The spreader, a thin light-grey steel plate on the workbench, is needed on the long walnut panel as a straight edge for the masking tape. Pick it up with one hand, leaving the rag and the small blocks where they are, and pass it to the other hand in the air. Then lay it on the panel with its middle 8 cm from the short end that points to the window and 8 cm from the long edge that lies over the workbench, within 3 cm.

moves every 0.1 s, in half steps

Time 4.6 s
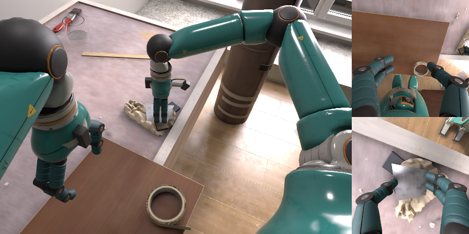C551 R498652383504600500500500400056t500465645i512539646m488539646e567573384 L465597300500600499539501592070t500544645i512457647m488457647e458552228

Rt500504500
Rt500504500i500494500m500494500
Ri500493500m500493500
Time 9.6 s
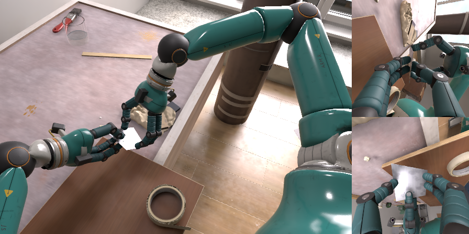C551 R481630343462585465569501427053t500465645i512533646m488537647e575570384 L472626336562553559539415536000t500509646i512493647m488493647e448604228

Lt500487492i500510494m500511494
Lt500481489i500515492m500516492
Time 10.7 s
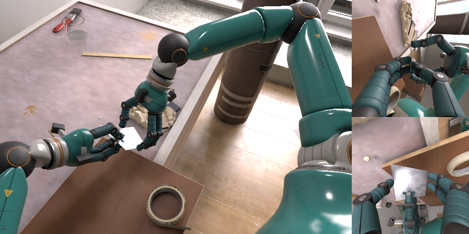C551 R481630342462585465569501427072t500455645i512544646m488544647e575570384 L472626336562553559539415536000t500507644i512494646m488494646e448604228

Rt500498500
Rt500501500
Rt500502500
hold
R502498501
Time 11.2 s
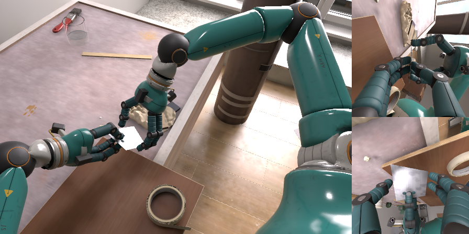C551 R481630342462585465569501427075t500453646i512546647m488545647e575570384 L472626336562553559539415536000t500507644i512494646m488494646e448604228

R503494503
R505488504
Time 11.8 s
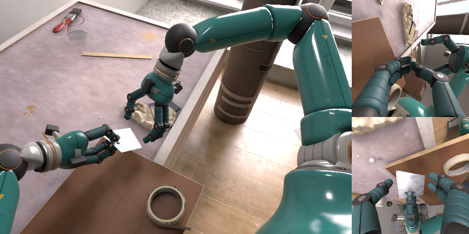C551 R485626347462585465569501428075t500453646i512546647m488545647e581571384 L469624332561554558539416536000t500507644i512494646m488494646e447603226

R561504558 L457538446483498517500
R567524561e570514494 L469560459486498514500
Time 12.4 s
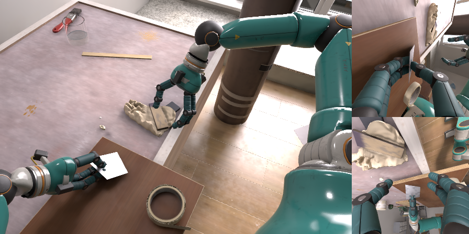C551 R503633363462585464569501428075t500453646i512546647m488545647e600575383 L461640323556564554546423544000t500507644i512494646m488494646e445606219

L494524492499500502500
L494520495
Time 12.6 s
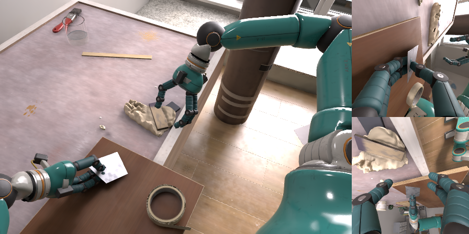C551 R503634364462585464569501428075t500453646i512546647m488545647e600575383 L461643322555564553546423544000t500506644i512494646m488494646e445608218

L495514496
L497508497
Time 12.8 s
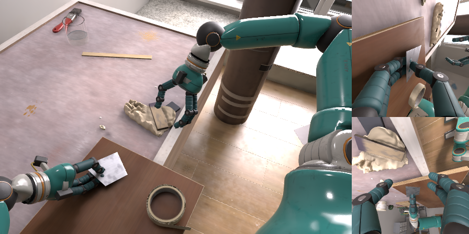C551 R503634364462585464569500428075t500453646i512546647m488545647e600575383 L460644322555564553546423544000t500506644i512494646m488493646e446608218

hold
R500500500
hold
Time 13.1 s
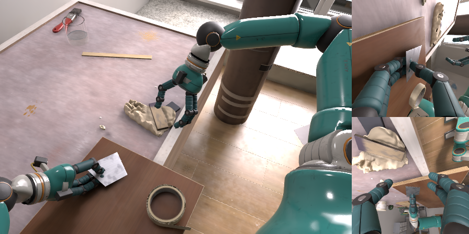C551 R503634364462585464569500428075t500453646i512546647m488545647e600575383 L460644322555564553546423544000t500506644i512494646m488493646e446609218

Lt500487493i500512494m500513494
Lt500495498i500505498m500505498
L498500499t500501500i500499500m500499500
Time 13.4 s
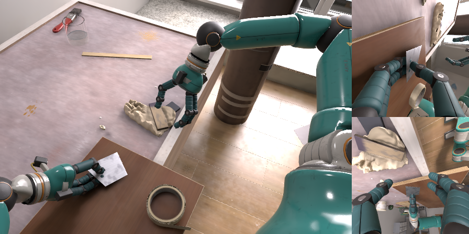C551 R503634364462585464569500428075t500453646i512546647m488545647e600575383 L460644322555564553546423544000t500507644i512494646m488493647e446609218

L498498499t500502500i500498500m500498500
L500496500t500503500i500497500m500497500
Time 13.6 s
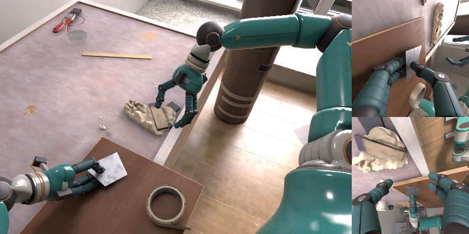C551 R503634364462585464569500428075t500453646i512546647m488545647e600575383 L460644322555564553546423544000t500509644i512492647m488492647e445608218

L500496500t500504500i500496500m500496500
L500496500t500507501i500493500m500493500
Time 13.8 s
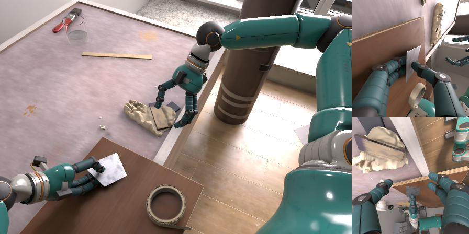C551 R503634364462585464569500428075t500453646i512546647m488545647e600575383 L460644322555564553546423545004t500511644i512490646m488490647e445608218

L500496500m500492500
L500496500m500493500
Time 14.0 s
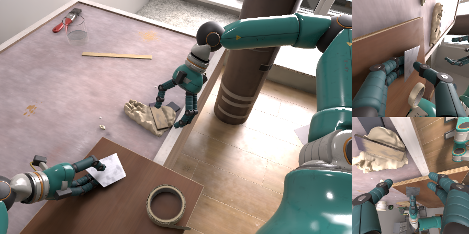C551 R503634364462585464569500428075t500453646i512546647m488545647e600575383 L460643322555564553546423544012t500515645i512486646m488486646e445608218

Lm500494500
L500498500m500495500
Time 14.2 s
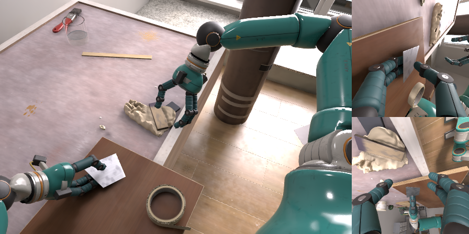C551 R503634364462585464569500428075t500453646i512546647m488545647e600575383 L460643322555564553546423544014t500516645i512485646m488484646e445608218

L497498497
L494500495
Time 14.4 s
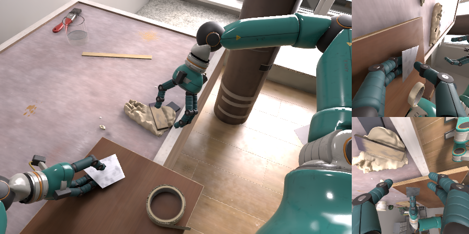C551 R503634364462585464569500428075t500453646i512546647m488545647e600575383 L460643321555564553546423545015t500516645i512485646m488483646e445607218

L489500488m500498501
L484500484
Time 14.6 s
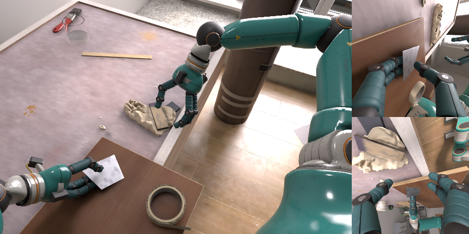C551 R503634364462585464569500428075t500453646i512546647m488545647e600575383 L458643320555564553546423545015t500516645i512485647m488483646e445607217

L481498482
L477496481m500499501
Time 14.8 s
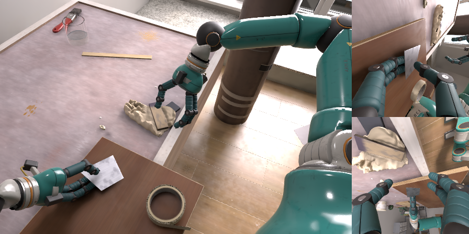C551 R503634364462585464569500428075t500453646i512546647m488545647e600575383 L456642318555564553546423545016t500516645i512485647m488482647e445607215

L475490477m500500501
L474478475m500502500
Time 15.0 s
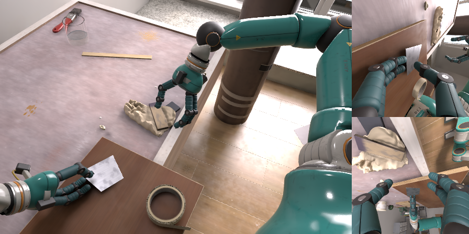C551 R503634364462585464569500428075t500453646i512546647m488545647e600575383 L454642316555564553546423545016t500516645i512485647m488481647e444607214

L474456475m500503499
L475436477
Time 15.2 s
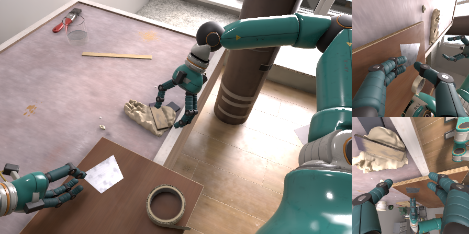C551 R503634364462585464569500428075t500453646i512546647m488545647e600575383 L450635312555564553546423544015t500516645i512485647m488483647e444605212

L481434482
L487446487m500501500e496464492
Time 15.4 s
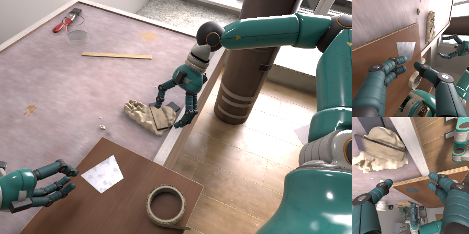C551 R503634364462585464569500428075t500453646i512546647m488545647e600575383 L448628310555564553546423544015t500516645i512485647m488484646e443601210

L492468494
hold
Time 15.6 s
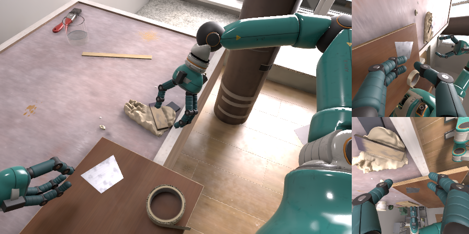C551 R503634364462585464569500428075t500453646i512546647m488545647e600575383 L448626310555564553546423545014t500516645i512485647m488485646e443598210

hold
hold
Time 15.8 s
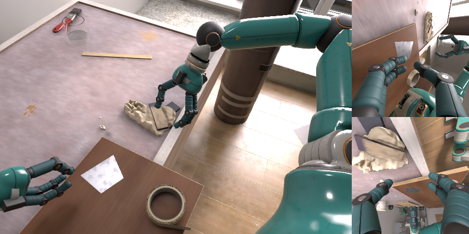C551 R503634364462585464569500428075t500453646i512546647m488545647e600575383 L448626310555564553546423544014t500516645i512485647m488485646e443598210

L500500500
hold
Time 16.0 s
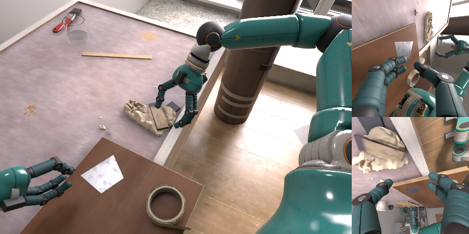C551 R503634364462585464569500428075t500453646i512546647m488545647e600575383 L448626310555564553546423544014t500516645i512485647m488485646e443598210

hold
hold
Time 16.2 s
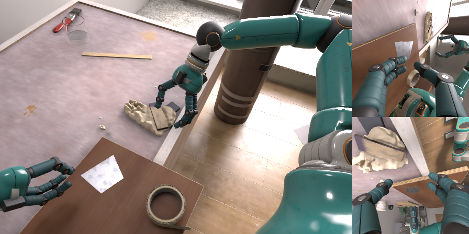C551 R503634364462585464569500428075t500453646i512546647m488545647e600575383 L448626310555564553546423544014t500516645i512485647m488485646e443598210

hold
hold
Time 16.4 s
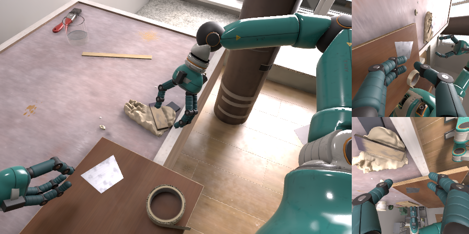C551 R503634364462585464569500428075t500453646i512546647m488545647e600575383 L448626310555564553546423544014t500516645i512485647m488485646e443598210

done
